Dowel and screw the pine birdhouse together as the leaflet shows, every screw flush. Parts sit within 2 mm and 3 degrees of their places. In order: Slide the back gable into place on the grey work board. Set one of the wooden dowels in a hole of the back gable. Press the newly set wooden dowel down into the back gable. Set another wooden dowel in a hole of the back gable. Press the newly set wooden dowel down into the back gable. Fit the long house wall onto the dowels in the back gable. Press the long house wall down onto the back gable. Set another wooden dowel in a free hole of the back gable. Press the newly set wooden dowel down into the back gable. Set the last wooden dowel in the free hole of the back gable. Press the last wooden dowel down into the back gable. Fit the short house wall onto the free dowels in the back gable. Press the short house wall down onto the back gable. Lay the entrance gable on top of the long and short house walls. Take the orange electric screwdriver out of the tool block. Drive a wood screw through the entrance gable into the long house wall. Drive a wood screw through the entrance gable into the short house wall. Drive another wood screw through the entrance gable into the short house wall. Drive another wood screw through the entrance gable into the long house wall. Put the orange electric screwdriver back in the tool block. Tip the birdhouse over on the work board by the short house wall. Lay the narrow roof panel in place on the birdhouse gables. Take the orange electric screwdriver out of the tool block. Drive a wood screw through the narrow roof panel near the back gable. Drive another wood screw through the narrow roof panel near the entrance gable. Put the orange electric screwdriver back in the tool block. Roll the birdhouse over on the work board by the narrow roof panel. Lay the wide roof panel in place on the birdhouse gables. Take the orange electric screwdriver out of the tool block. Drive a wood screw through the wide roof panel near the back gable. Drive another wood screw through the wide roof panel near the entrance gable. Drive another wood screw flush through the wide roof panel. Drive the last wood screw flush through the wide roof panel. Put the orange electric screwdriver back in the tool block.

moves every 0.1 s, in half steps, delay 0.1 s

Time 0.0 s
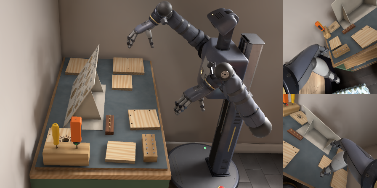C534 R518688642500600500401500487096t515488623i521606624m504606625r487607622l472604602e550669720 L572709539500600500599500513096t515512623i521394624m504394625r487393622l472396602e648719529

hold
R500496500 L500496500
R500488500e500490500 L500488500e500488500
R500478500e499478502 L500478500e502478501
R502468501e499466502 L502468501e502468501
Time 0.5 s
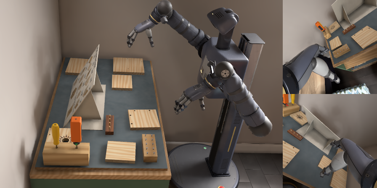C534 R518686642500600500401500487096t515488623i521606624m504606625r487607622l472604602e550668720 L572707538500600500599500513096t515512623i521394624m504394625r487393622l472396602e648718529

R500460503e500460500 L502460501e500460500
R499452502e503456500 L500450503e496454499
R500450500e504456498 L499448502e494454498
R500456500e501458498 L500456500e496458499
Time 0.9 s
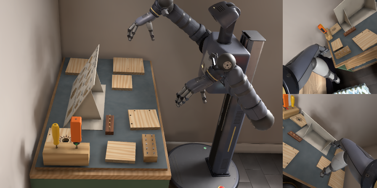C534 R518676642500600500401500487096t515488623i521606624m504606625r487607622l472604602e550659720 L572697539500600500599500513096t515512623i521394624m504394625r487393622l472396602e648709529

R500460500e500460500 L500462500e500462500
R500460500e500460500 L500460500e500460500
R502462501e500462500 L500462500e502460501
R502464501e499462502 L500464500e502464501
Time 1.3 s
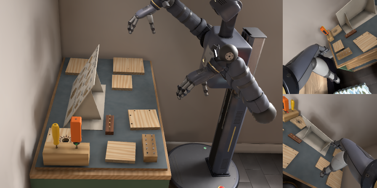C534 R518667642500600500401500487096t515488623i521606624m504606625r487607622l472604602e550650720 L572688539500600500599500513096t515512623i521394624m504394625r487393622l472396602e647700529

R500462500e499460502 L502462501e500462500
R500454500e500458500 L502454501e500456500
R500458500e500460500 L500458500e500458500
R500460500e500460500 L499462502e500460500
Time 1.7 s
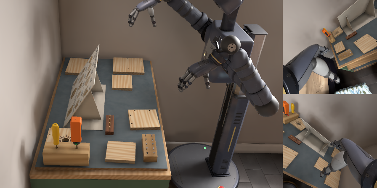C534 R518656642500600500401500487096t515488623i521606624m504606625r487607622l472604602e550638720 L572678539500600500599500513096t515512623i521394624m504394625r487393622l472396602e647689529

R499458502e500458500 L500458500e500458500
R499458502e499458502 L500458500e500458500
R502458501e499458502 L502458501e500458500
R502458501e500458500 L502458501e502458501
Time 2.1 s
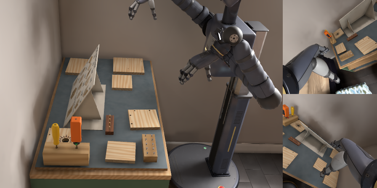C534 R518648642500600500401500487096t515488623i521606624m504606625r487607622l472604602e550631720 L572670539500600500599500513096t515512623i521394624m504394625r487393622l472396602e647682529

R500458500e500458500 L500458500e500458500
R500462500e499458502 L500460500e502458501
R500468500e498462503 L499466502e507462500
R499478502e498472503 L499478502e506472502
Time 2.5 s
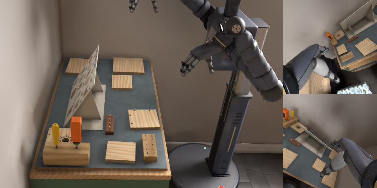C534 R518639642500600500401500487096t515488623i521606624m504606625r487607622l472604602e550622720 L572660539500600500599500513096t515512623i521394624m504394625r487393622l472396602e647672529

R499488502e499486502 L500490500e504488501
hold
L500498500
hold
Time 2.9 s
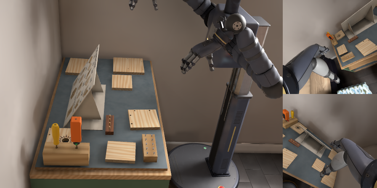C534 R518637642500600500401500487096t515488623i521606624m504606625r487607622l472604602e550618720 L572659539500600500599500513096t515512623i521394624m504394625r487393622l472396602e649669529

hold
hold
R502500501 B500500502
B500500508
B500500517
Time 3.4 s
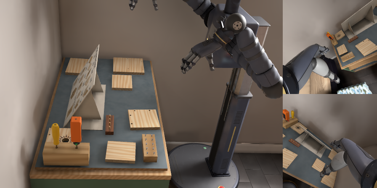C534 R518637641500600500401500487096t515488623i521606624m504606625r487607622l472604602e550618720 L572658538500600500599500513096t515512623i521394624m504394625r487393622l472396602e649668529

B500500525
R502498497 L504500498 B500500533
R502498497 L504500498 B500500540
B500500547
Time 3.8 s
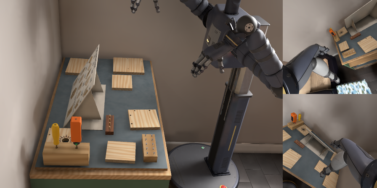C534 R520637631500600500402500478096t515488623i521606624m504606625r487607622l472604602e546618713 L584659533500600500598500522096t515512623i521394624m504394625r487393622l472396602e658668530

B500500553
B500500559
R503500500 L503500500 B500500564
B500500569
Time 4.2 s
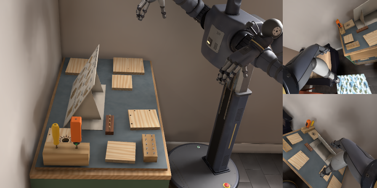C534 R529637610500600500408500462096t515488623i521606624m504606625r487607622l472604602e540618697 L608659525500600500593500538096t515512623i521394624m504394625r487393622l472396602e681669534

R503498500 B500500573
B500500576
L502498501 B500500578
R500500500 B500500580
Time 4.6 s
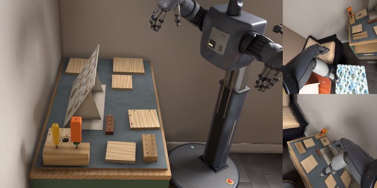C534 R548637583500600500420500439096t515488623i521606624m504606625r487607622l472604602e536618667 L646659521500600500580500560096t515512623i521394624m504394625r487393622l472396602e717669551

B500500581
B500500581
B500500580
B500500579
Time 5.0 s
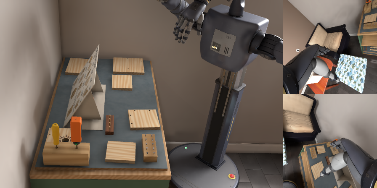C534 R572637562500600500438500422096t515488623i521606624m504606625r487607622l472604602e540618641 L683659526500600500562500578096t515512623i521394624m504394625r487393622l472396602e744669573

B500500576
B500500573
B500500568
B500500564
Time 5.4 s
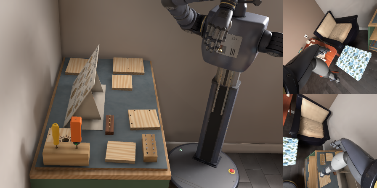C534 R595637550500600500455500411096t515488623i521606624m504606625r487607622l472604602e546618623 L710659537500600500545500589096t515512623i521394624m504394625r487393622l472396602e759669592

B500500558
L497500500 B500500553
R496498502 B500500546
B500500539
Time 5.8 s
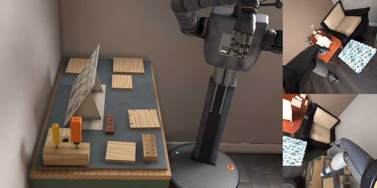C534 R618637543500600500473500404096t515488623i521606624m504606625r487607622l472604602e558618604 L734659553500600500527500596096t515512623i521394624m504394625r487393622l472396602e773669619

L497498500 B500500531
L496498499 B500500524
B500500516
R496500499 L497500498 B500500508
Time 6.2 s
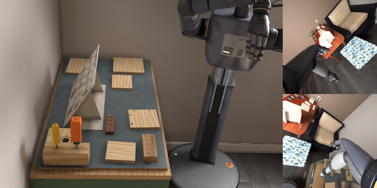C534 R627637542500600500480500402096t515488623i521606624m504606625r487607622l472604602e563618598 L742658560500600500520500598096t515512623i521394624m504394625r487393622l472396602e776669628

B504500502
R497502500 B515500500
B530500499
B543500499
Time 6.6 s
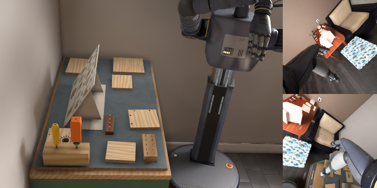C534 R627636539500600499481499402096t515488623i521606624m504606625r487607622l472604602e563618594 L742658558500600499519501598096t515512623i521394624m504394625r487393622l472396602e776669627

B552500499
B557500499
B557500500
B552500500
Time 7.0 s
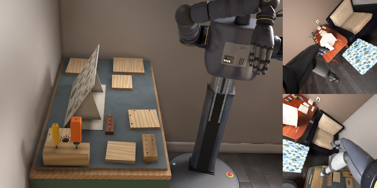C534 R622638513500600500481500402096t515488623i521606624m504606625r487607622l472604602e559618573 L737659532500600500520500598096t515512623i521394624m504394625r487393622l472396602e771669605

B543500500
B531500500
B517500500
B505500498
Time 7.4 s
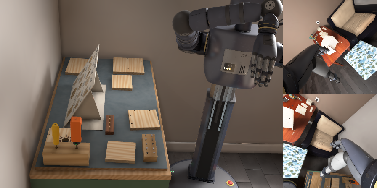C534 R619638496500600501481501402096t515488623i521606624m504606625r487607622l472604602e555618554 L734659515500600501519499598096t515512623i521394624m504394625r487393622l472396602e768668586

B499500493
B499500485
B500500476
R493502493 L494500491 B500500468
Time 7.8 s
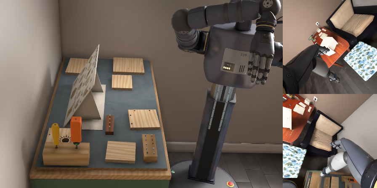C534 R616637499500600500478500403096t515488623i521606624m504606625r487607622l472604602e553618555 L731658514500600500522500597096t515512623i521394624m504394625r487393622l472396602e767668582

B500500461
B500500455
B500500449
B500500443
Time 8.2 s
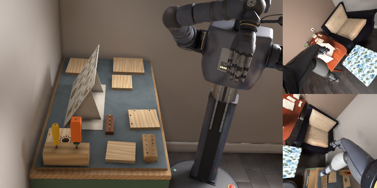C534 R599637501500600500466500406096t515488623i521606624m504606625r487607622l472604602e546618564 L715659501500600500535500594096t515512623i521394624m504394625r487393622l472396602e761668567

R499500502 L499500502 B500500437
R497502498 B500500432
B500500428
R496500502 L497498500 B500500425
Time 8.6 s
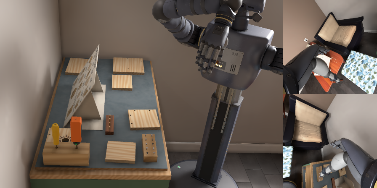C534 R575637510500600500448500415096t515488623i521606624m504606625r487607622l472604602e536618582 L689659487500600500553500585096t515512623i521394624m504394625r487393622l472396602e748668544

L498498503 B500500423
B500500420
B500500419
B500500418
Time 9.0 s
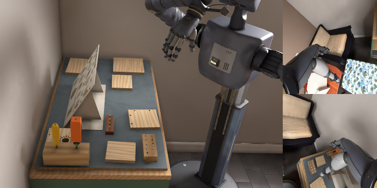C534 R550637528500600500429500430096t515488623i521606624m504606625r487607622l472604602e529618607 L655658478500600500572500570096t515512623i521394624m504394625r487393622l472396602e725668519

B500500419
B500500420
B500500422
B500500424
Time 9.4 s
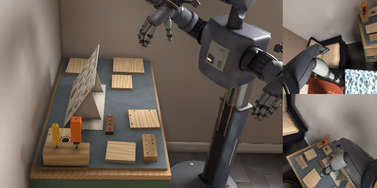C534 R528637552500600500413500450096t515488623i521606624m504606625r487607622l472604602e528618634 L618659477500600500587500550096t515512623i521394624m504394625r487393622l472396602e696668499

B500500428
B500500432
B500500437
B500500443
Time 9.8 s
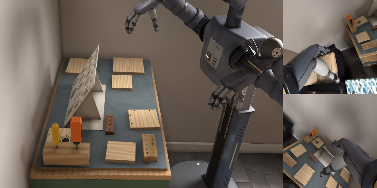C534 R515637577500600500405500470096t515488623i521606624m504606625r487607622l472604602e533618657 L586659484500600500595500530096t515512623i521394624m504394625r487393622l472396602e667668488

B500500449
R501500498 L503500500 B500500455
B500500462
B500500469
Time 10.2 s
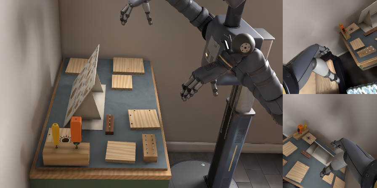C534 R509637597500600500401500486096t515488623i521606624m504606625r487607622l472604602e541618676 L564659494500600500599500514096t515512623i521394624m504394625r487393622l472396602e641668485

B500500476
R502498497 L503500500 B500500484
L504498498 B500500493
hold
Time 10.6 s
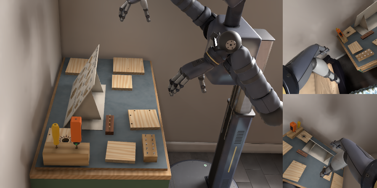C534 R508637603500600500400500491096t515488623i521606624m504606625r487607622l472604602e544618680 L557659498500600500600500508096t515512623i521394624m504394625r487393622l472396602e634668484

hold
hold
hold
hold
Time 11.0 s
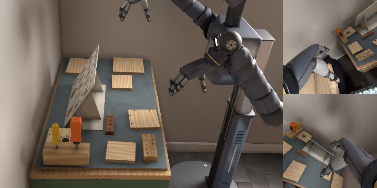C534 R508637603500600500400500491096t515488623i521606624m504606625r487607622l472604602e544618680 L558658497500600500600500508096t515512623i521394624m504394625r487393622l472396602e633668485

hold
R501500498498500499500
R504504495497500498500
R506508492495500494500
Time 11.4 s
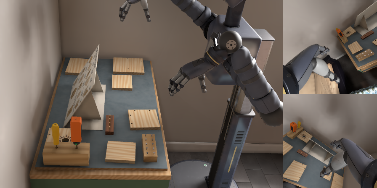C534 R508637603501600499400501491096t515488623i521606624m504606625r487607622l472604602e544618680 L558658497500600500600500508096t515512623i521394624m504394625r487393622l472396602e633668484

R507510490490502490500e498502503
R511512485485502487500e499500504
R514512481483502483500e499504504
R518514478481504479500e495508504
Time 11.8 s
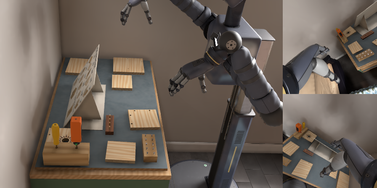C534 R511640598511599489401510492096t515488623i521606624m504606625r487607622l472604602e543619681 L558658497500600500600500509096t515512623i521394624m504394625r487393622l472396602e633669484

R522516474476506475500e494508505
R524514470474508471500e494510508
R526512467473510466500e494512505
R530508465469512461500e493512507
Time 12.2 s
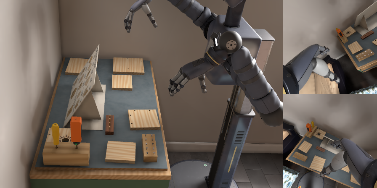C534 R516643592528592472404527494096t515488623i521606624m504606625r487607622l472604602e542621682 L558658497500600500600500508096t515512623i521394624m504394625r487393622l472396602e633668484

R533504465467516457500e492514511
R534496463466518451500e492516511
R534490463465520445500e491516509
R531480463466524441500e492518511
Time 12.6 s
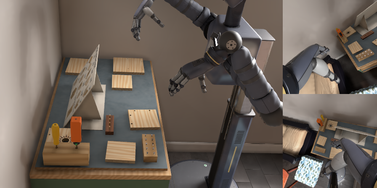C534 R525642583551567446419558494096t515488623i521606624m504606625r487607622l472604602e540624683 L558658497500600500600500508096t515512623i521394624m504394625r487393622l472396602e633668484

R526470464468526435500e490518510
R519462467467528429500e489520512
R511456471469530423500e491520513
R500450476472532416500e491522513
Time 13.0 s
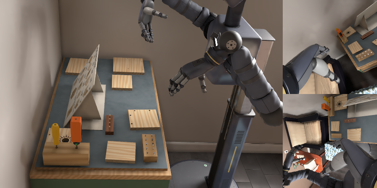C534 R530633574560520423456589489096t515488623i521606624m504606625r487607622l472604602e538628685 L558658497500600500600500508096t515512623i521394624m504394625r487393622l472396602e634668485

R487442481474534410500e491524513
R472440487475534405500e491524516
R457442494478532400500e491524513
R441446499479530396500e491526513
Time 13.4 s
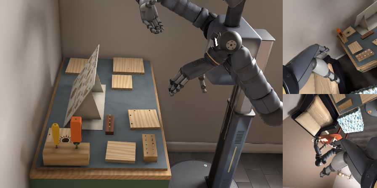C534 R525618569533469411520595474096t515488623i521606624m504606625r487607622l472604602e536632688 L558658497500600500600500509096t515512623i521394624m504394625r487393622l472396602e633668484

R426454506481528390500e492526514
R413466514482526386500e492526514
R403480521481522383500e493528517
R396496528482520378500e493528517
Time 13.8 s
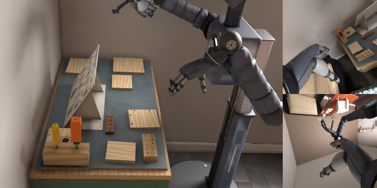C534 R502608572469453417580535451096t515488623i521606624m504606625r487607622l472604602e534639692 L558658497500600500600500508096t515512623i521394624m504394625r487393622l472396602e633668484

R392514533483518377500e494530518
R393532536480514377500e494530515
R396548538479512376500e495528514
R400564539477510375500e497528515
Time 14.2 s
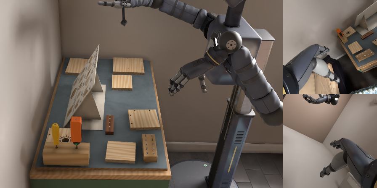C534 R480614579434487426572461443096t515488623i521606624m504606625r487607622l472604602e533643695 L558658497500600500600500508096t515512623i521394624m504394625r487393622l472396602e634668485

R412576540474510375500e495530514
R420588543473512377500e495530514
R417596553475518378500
R414594568480528387500
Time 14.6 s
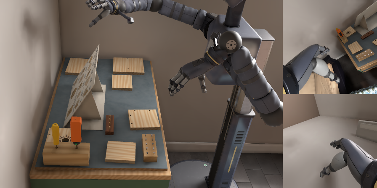C534 R460635588440538429500412453096t515488623i521606624m504606625r487607622l472604602e533649698 L558658497500600500600500508096t515512623i521394624m504394625r487393622l472396602e633668484

R422586577490534401500
R439584577494532409500
R459578577493532414500
R479578574493530418500
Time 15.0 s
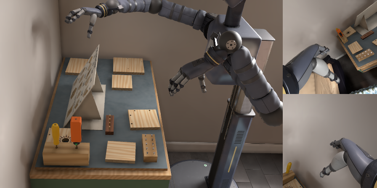C534 R446656605466569436429437470096t515488623i521606624m504606625r487607622l472604602e533653701 L558658498500600500600500508096t515512623i521394624m504394625r487393622l472396602e633668485

R495572568493526421500
R508566560493524424500
R521556552493522428500e503492507
R529550548493518431500
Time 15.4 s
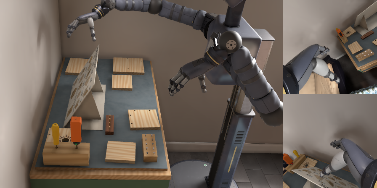C534 R447672619498576435401489490096t515488623i521606624m504606625r487607622l472604602e533654703 L558658498500600500600500508096t515512623i521394624m504394625r487393622l472396602e633668485

R537538544494516434500
R541532539493514438500
R541524535495510442500
R544516532496508448500
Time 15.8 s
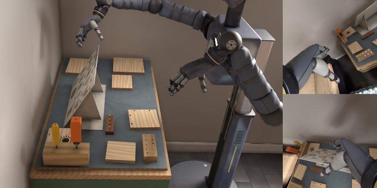C534 R456680628526565429407538501096t515488623i521606624m504606625r487607622l472604602e534655705 L558658497500600500600500508096t515512623i521394624m504394625r487393622l472396602e633669484

R543510526495508452500
R541506525496506455500
R537502524497502460500
R534498522497502466500e500492503
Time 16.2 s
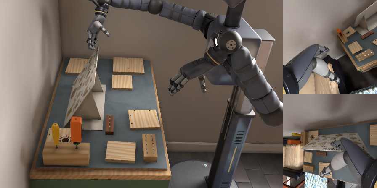C534 R466681634543550425427568504096t515488623i521606624m504606625r487607622l472604602e534656707 L558658497500600500600500508096t515512623i521394624m504394625r487393622l472396602e633669484

R530496517498502469500e502492501
R527494514499500474500
R522496514498498479500
R516496512497500483500
